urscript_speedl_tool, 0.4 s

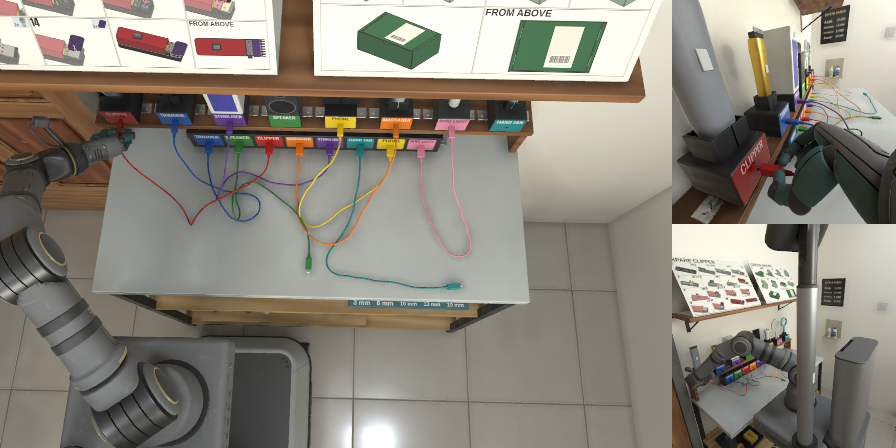R -459 1013 518, 3 65 76, 100 2 -6, 2, tips 13 27 91, 16 44 93, 6 38 53. Base. Camera 1145, 0 96 29, 100 0 0

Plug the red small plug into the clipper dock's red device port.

speedl(in_tool([0.003, -0.010, 0.002, -0.59, 0.03, -0.18]), a=5)
rq_move(255)
set_thumb([0.000, 0.000, 0.000])
set_index([0.000, 0.000, 0.000])
set_middle([0.000, 0.000, 0.000])
set_base([0.000, 0.000, 0.000])
